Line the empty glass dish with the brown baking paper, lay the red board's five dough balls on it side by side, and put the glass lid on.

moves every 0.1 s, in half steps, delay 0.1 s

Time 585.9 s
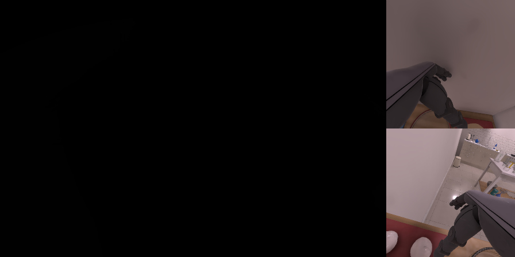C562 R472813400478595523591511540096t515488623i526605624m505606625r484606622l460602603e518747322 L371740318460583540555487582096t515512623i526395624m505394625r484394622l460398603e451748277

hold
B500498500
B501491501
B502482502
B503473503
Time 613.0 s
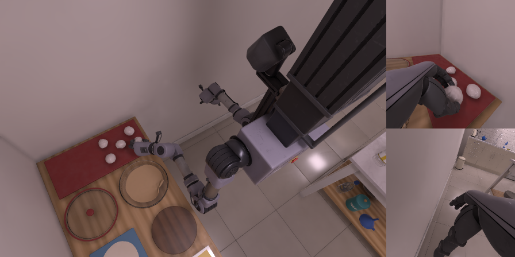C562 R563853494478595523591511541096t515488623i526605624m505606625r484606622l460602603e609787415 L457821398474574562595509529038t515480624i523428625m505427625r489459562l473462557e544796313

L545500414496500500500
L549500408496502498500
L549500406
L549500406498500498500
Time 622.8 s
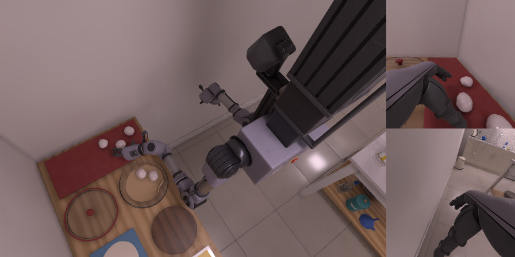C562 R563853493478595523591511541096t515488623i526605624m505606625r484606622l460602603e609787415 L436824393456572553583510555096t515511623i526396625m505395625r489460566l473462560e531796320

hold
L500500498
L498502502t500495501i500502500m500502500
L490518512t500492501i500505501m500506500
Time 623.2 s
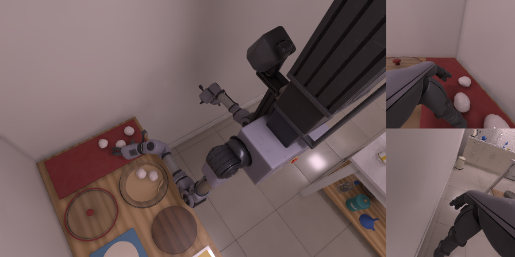C562 R563853493478595523591511541096t515488623i526605624m505606625r484606622l460602603e609787415 L436824394456572553583510555096t515511623i526396625m505395625r489460566l473462560e531796320

L482536522t500489500i499508500m500509500
L478544528t500489500i499509500m500510500
L478542528t500489500i499510500m500511500
L484534520t500489500i499510500m500511500
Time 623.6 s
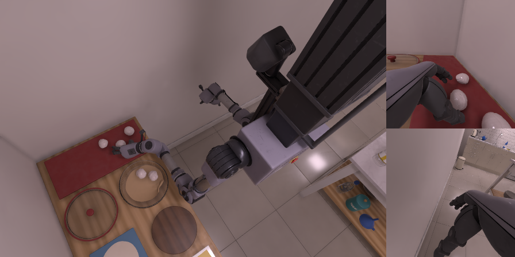C562 R563853493478595523591511541096t515488623i526605624m505606625r484606622l460602603e609787415 L433830398456572553583510555080t515499624i525405626m505404625r489460566l473462560e529796325

L490522514t500489500i499511500m500511500
L494512508t500489500i499511500m500511500
L496506504t500489500i499511500m500511500
Lt500491500i499511500m500511500
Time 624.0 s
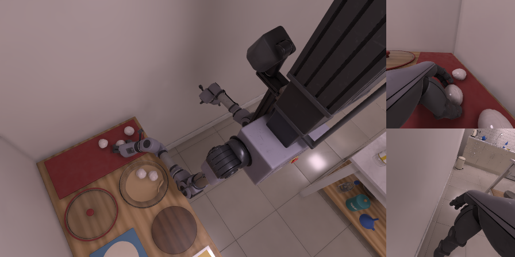C562 R563853493478595523591511541096t515488623i526605624m505606625r484606622l460602603e609787415 L430836401456572553583510555054t515486624i524418626m505417625r489460566l473462560e527796330

Lt500499500i500501500m500501500l500500499
Lt500498500i500501500m500501500r500500498l500500498
Lt500497499i500501499m500502499
Lr500500497l500500498
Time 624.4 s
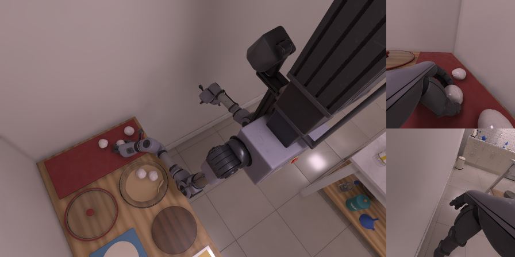C562 R563853493478595523591511541096t515488623i526605624m505606625r484606622l460602603e609787415 L430836401456572553583510555044t515482625i523423626m505423625r489460565l473462558e527795330

L500498500
L500488500m500502500
L500472500l500500499
L502452496
L502440492
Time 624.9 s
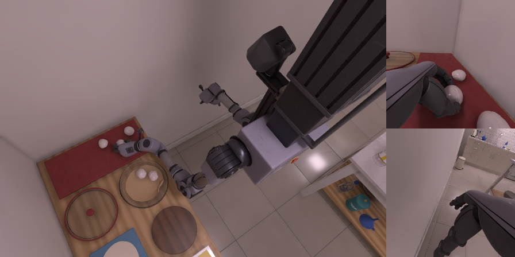C562 R563853493478595523591511541096t515488623i526605624m505606625r484606622l460602603e609787415 L430833401456572553583510555041t515481624i523425625m505425625r489460563l473462557e527795330

L504444488
L504458488
L502476494
hold
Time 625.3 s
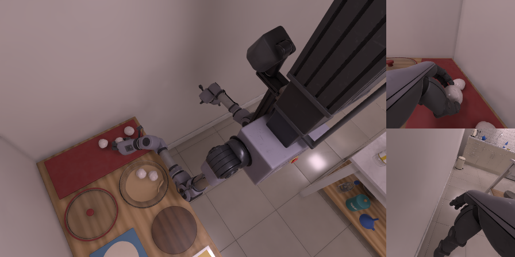C562 R563853493478595523591511541096t515488623i526605624m505606625r484606622l460602603e609787415 L431822399456572553583510555040t515480624i523425625m505425625r489460563l473462556e527795326

hold
hold
L508500478500498500500
L518500452
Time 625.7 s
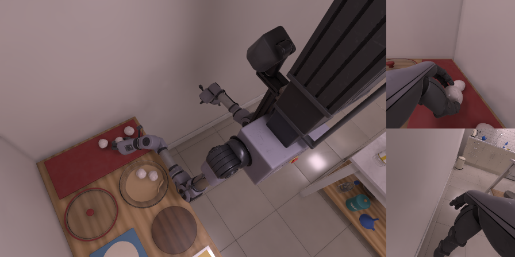C562 R563853493478595523591511541096t515488623i526605624m505606625r484606622l460602603e609787415 L431821399456572553583510555040t515480624i523425625m505425625r489460563l473462556e527795326

L526500428500496500500
L533500412498494498500
L535500404498492498500
L537500400498492498500
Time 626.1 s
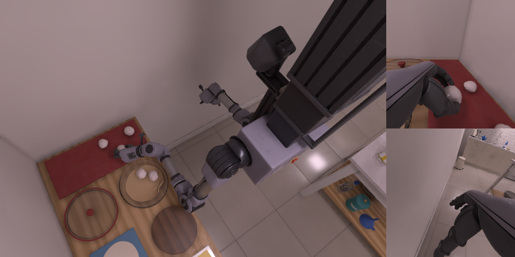C562 R563853493478595523591511541096t515488623i526605624m505606625r484606622l460602603e609787415 L436821385455573552581510558040t515480624i523425625m505425625r489460563l473462556e529794311

L537500398498494498500i500501500
L537500400498494498500
L537500402498492498500
L537504402498492498500
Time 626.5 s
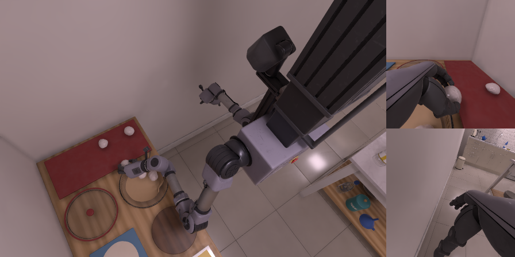C562 R563853493478595523591511541096t515488623i526605624m505606625r484606622l460602603e609787415 L444821364453574549578509561040t515480624i523426625m505425625r489460563l473462556e530784288

L533516412498494498500
L527530424498494498500
L516550454
L508564484
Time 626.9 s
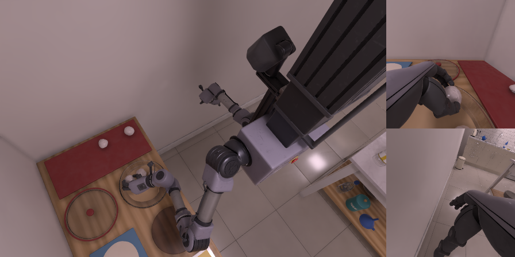C562 R563853493478595523591511541096t515488623i526605624m505606625r484606622l460602603e609787415 L450825344452575545575509565040t515480624i523426625m505425625r489460563l473462556e530771270

L504560500
L500544500
L498520498
hold
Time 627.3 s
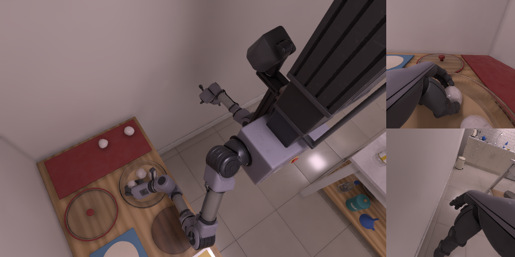C562 R563853494478595523591511541096t515488623i526605624m505606625r484606622l460602603e609787415 L452836342452575545575509566039t515480624i523426625m505425625r489460563l473462556e536776274

L500502500
hold
hold
L500498500
L500494500t500506502i501493502m500494501l500500501
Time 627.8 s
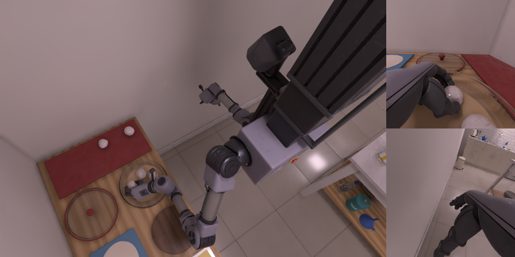C562 R563853493478595523591511541096t515488623i526605624m505606625r484606622l460602603e609787415 L451837342452575545575509566039t515480624i523426625m505425625r489460563l473462556e536776274

L500476500t500520502i502480502m500480501r500500502l500500502
L496454504t501525501i502475501m500473501r500500503l500500503
L486436518t500524498i502478498m500477499r500500503
L472432538500502502500
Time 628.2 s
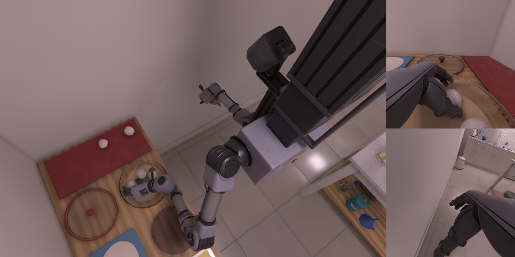C562 R563853493478595523591511541096t515488623i526605624m505606625r484606622l460602603e609787415 L451832342452575545575509566074t515497626i525408627m505408627r489460564l473462558e534774272

L456454560502502502500m500495499
L441480576502502502500
L437498584502502504500
L439504584502504504500
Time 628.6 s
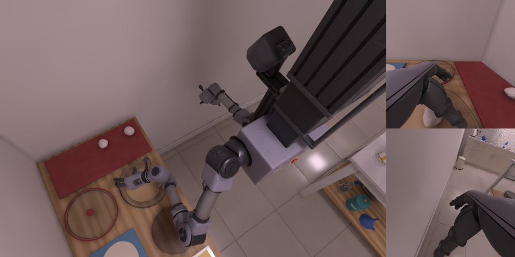C562 R563853493478595523591511541096t515488623i526605624m505606625r484606622l460602603e609787415 L442822354452575546576509565096t515510624i526398626m505395626r489460566l473462559e526777279

L437506584504504504500
L435504582
L437504582502502502500
L437506584504502504500
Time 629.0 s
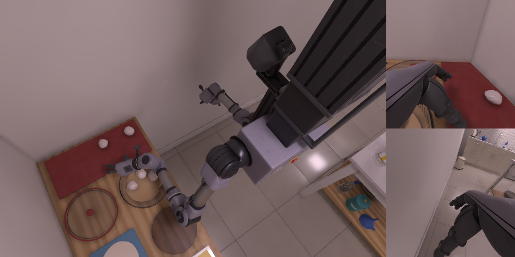C562 R563853493478595523591511541096t515488623i526605624m505606625r484606622l460602603e609787415 L427823374451572549577509563096t515510624i526398626m505395626r489460566l473462559e521790306

L439506580504502504500
L446504572502502502500
L458502556502502502500
L470502540
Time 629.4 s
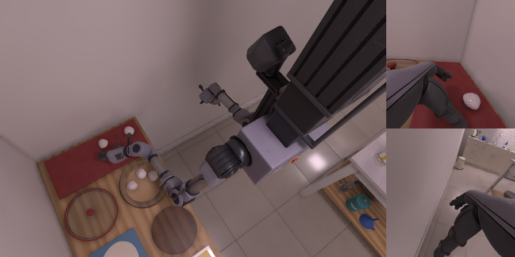C562 R563853493478595523591511541096t515488623i526605624m505606625r484606622l460602603e609787415 L415824390451570551578510562096t515511624i526398626m505395626r489460566l473462559e516791325

L484504520
hold
L500500500
hold
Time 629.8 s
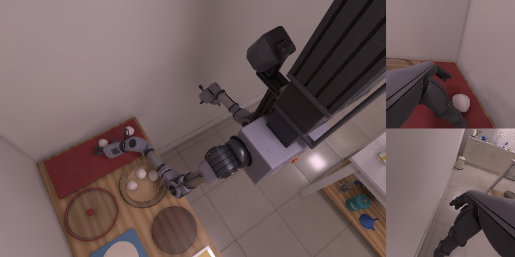C562 R563853493478595523591511541096t515488623i526605624m505606625r484606622l460602603e609787415 L412825394450570552578510562096t515511624i526398626m505395626r489460566l473462559e514791329

L498502502t500496501i500499500m500501500
L490518510t500493501i500503500m500505500
L480534520t500490501i499507500m500508500
L476542526t500489500i499510500m500510500
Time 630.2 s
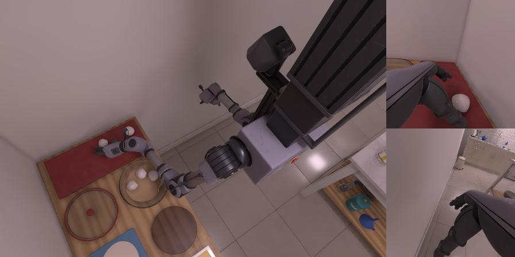C562 R563853493478595523591511541096t515488623i526605624m505606625r484606622l460602603e609787415 L411826395450570552578510562094t515507624i526399626m505397626r489460566l473462559e514791331

L476540526t500490500i499510500m500511500
L480534520t500490500i499510500m500511500
L486524514t500490500i499510500m500511500
L494512506t500489500i499510500m500511500
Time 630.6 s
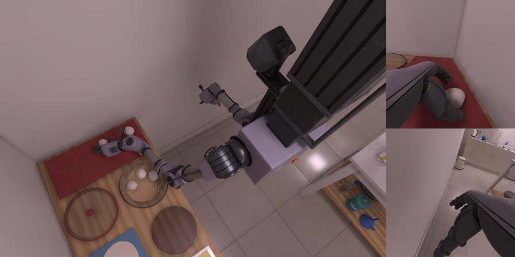C562 R563853493478595523591511541096t515488623i526605624m505606625r484606622l460602603e609787415 L406834401450570552578510562069t515494625i524411626m505410626r489460566l473462559e511789340

L498506502t500490500i499510500m500511500
Lt500491500i499510500m500511500
Lt500500499i500501499m500502499
L500500500t500498499i500502499m500502499r500500498l500500499
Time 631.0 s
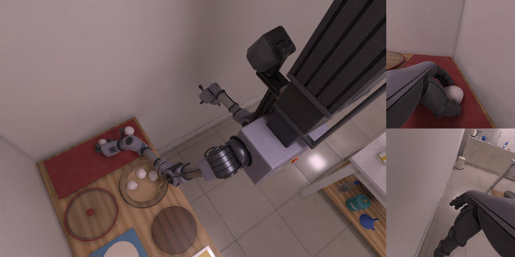C562 R563853493478595523591511541096t515488623i526605624m505606625r484606622l460602603e609787415 L405836401450570552578510562045t515483625i523424626m505423626r489460566l473462559e510788342

Lt500497499i500501499m500502499l500500498
Li500503500r500500497
L500498500m500503500l500500498
L500488500
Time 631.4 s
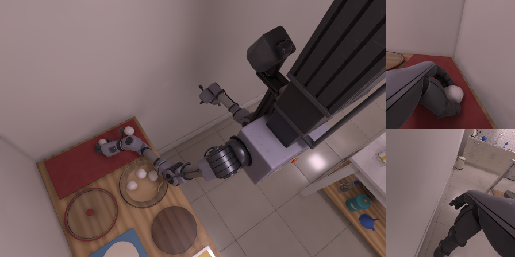C562 R563853493478595523591511541096t515488623i526605624m505606625r484606622l460602603e609787415 L405836401450570552578510562041t515482624i523426625m505424625r489460563l473462558e510788342

L500474500
L502454498
L506440494
L508442492
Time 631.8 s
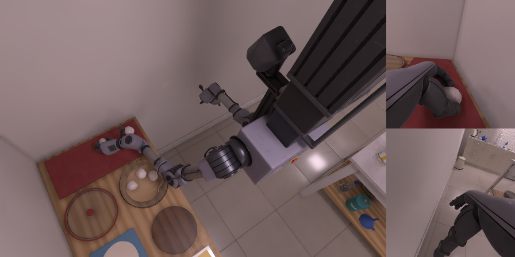C562 R563853493478595523591511541096t515488623i526605624m505606625r484606622l460602603e609787415 L406829401450570552578510562040t515481624i523427625m505425625r489460563l473462557e510788340

L508458492
L506478496
hold
hold
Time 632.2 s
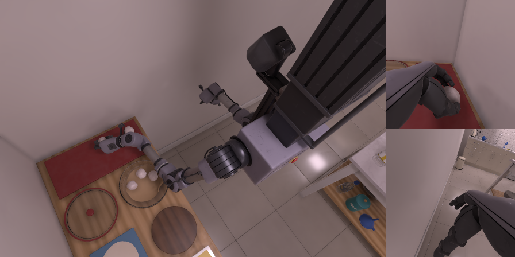C562 R563853493478595523591511541096t515488623i526605624m505606625r484606622l460602603e609787415 L408822400450570552578510562040t515481624i523427625m505425625r489460563l473462557e511789336

hold
Lm500502500
hold
L502498500
L514498488498502500500t500498500i500501500
L530500474498504498500
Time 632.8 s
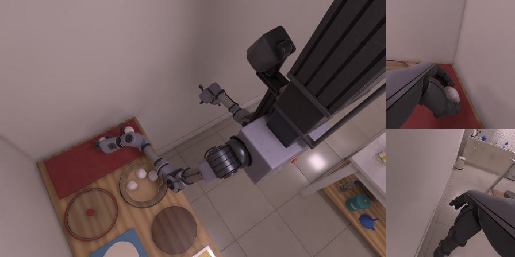C562 R563853493478595523591511541096t515488623i526605624m505606625r484606622l460602603e609787415 L408821400450570552578510562039t515481624i523427625m505426625r489460563l473462557e511789336

L550500454496504496500
L566500442494504494500t500498500i500501500m500502499
L574500436492504494500
L578500433492504494500t500498500
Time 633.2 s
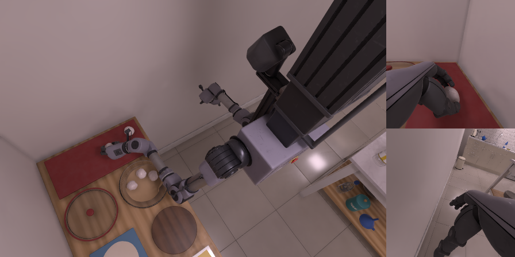C562 R563853493478595523591511541096t515488623i526605624m505606625r484606622l460602603e609787415 L420821389454573550580510559038t515480624i523428625m505426625r489460563l473462557e516791323

L578498435492506494500
L580498433492506494500
L580500433492506494500t500498500m500502500
L580500431494506494500
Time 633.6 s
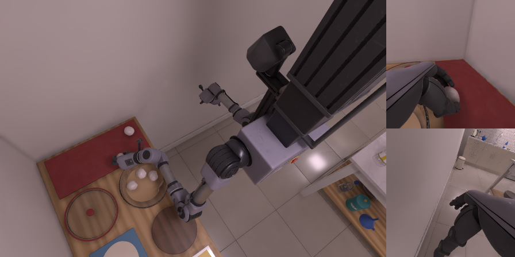C562 R563853493478595523591511541096t515488623i526605624m505606625r484606622l460602603e609787415 L439821373460578547583510555037t515480624i523428625m505427625r489460563l473462557e527789298

L578500433494504492500i500501500
L578500433492504492500t500498500
L578500433492506494500m500502500
L578500433492506494500t500498500i500501500
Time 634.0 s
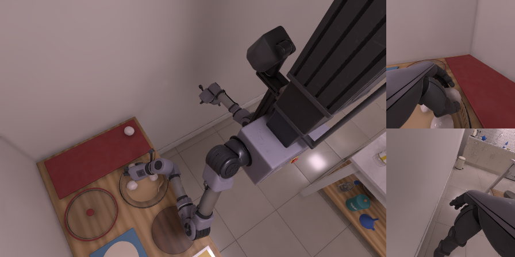C562 R563853493478595523591511541096t515488623i526605624m505606625r484606622l460602603e609787415 L454821360464582545585508552036t515479624i523429625m505427625r489460563l473462557e532782283

L580500433492506494500t500497500m500502500
L576502437494504494500i500501500
L572514438494504494500i500501500m500502499
L566528442494504494500
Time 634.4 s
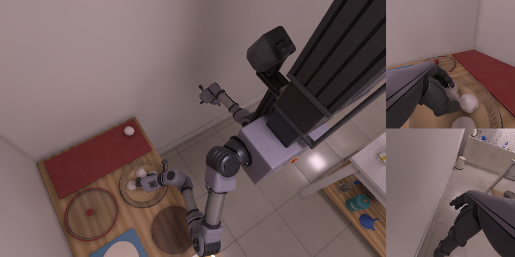C562 R563853493478595523591511541096t515488623i526605624m505606625r484606622l460602603e609787415 L470822346469586542587508549034t515478625i523430625m505428625r489460563l473462557e540770267

L544548462496504496500
L518564486498502498500m500502500r500500501l500500501
L502560500t500499499
L498544502
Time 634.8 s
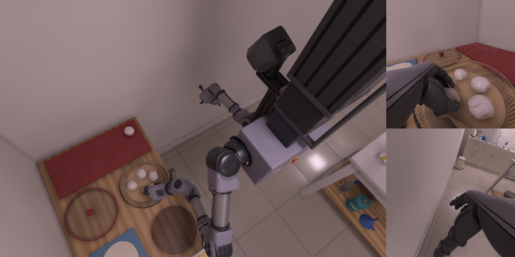C562 R563853493478595523591511541096t515488623i526605624m505606625r484606622l460602603e609787415 L478834340472587540588507546033t515478624i522431625m505429625r489460563l473462557e552768265

L498526498r500500501l500500501
L502514498500500498500
Lt500497500i500501500m500502500
Lr500500499l500500499
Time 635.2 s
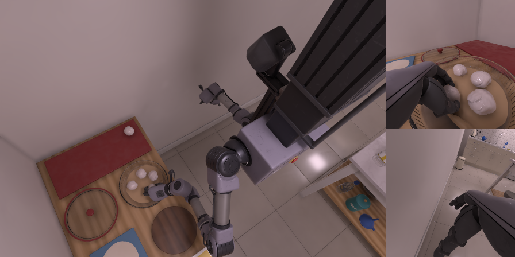C562 R563853493478595523591511541096t515488623i526605624m505606625r484606622l460602603e609787415 L478837340472587540588507546033t516478624i522431625m505429625r489460564l473462558e553770266

hold
L500502498t499504502i500495502m500496501
L500498498t499519502i501484503m500481502r500500501l500500501
L500480500t499528501i503472501m500474502r500500503l500500502
L500456502t499529498i503472498m500474500
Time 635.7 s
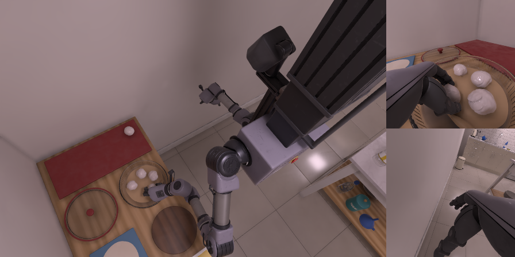C562 R563853493478595523591511541096t515488623i526605624m505606625r484606622l460602603e609787415 L478836339473588540588507546053t515487626i523421628m505418627r489460564l473462558e553770266

L490436520502500502500m500482498
L478430544504502502500i501491498
L468448572506502504500
L459478590508502506500
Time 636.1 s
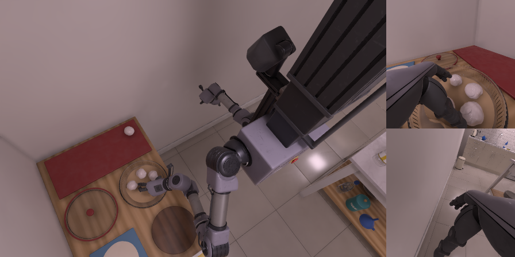C562 R563853493478595523591511541096t515488623i526605624m505606625r484606622l460602603e609787415 L475823346472586542589507546096t515510624i526396625m505396626r489460566l473462559e548768265

L457500600508502506500
L455504600508504506500
L453504598510504506500
L453504598510504506500
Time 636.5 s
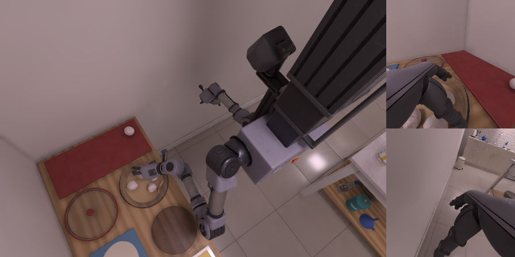C562 R563853493478595523591511541096t515488623i526605624m505606625r484606622l460602603e609787415 L464823369469582549589508544096t515511623i526397625m505395626r489460566l473462559e548788290

L455504600508502506500
L455504600508502506500
L455504598510504506500
L453504598510504506500
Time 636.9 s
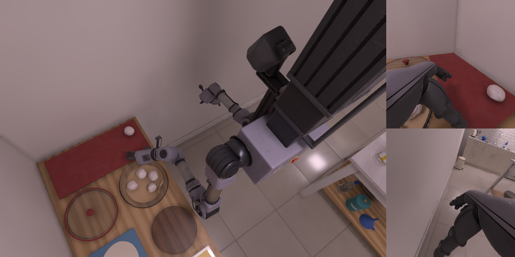C562 R563853493478595523591511541096t515488623i526605624m505606625r484606622l460602603e609787415 L456824389467578553590508543096t515511623i526397625m505395626r489460566l473462559e545795307

L455504594508502506500
L457504592508502506500
L465502576508504504500
L476502554506502502500
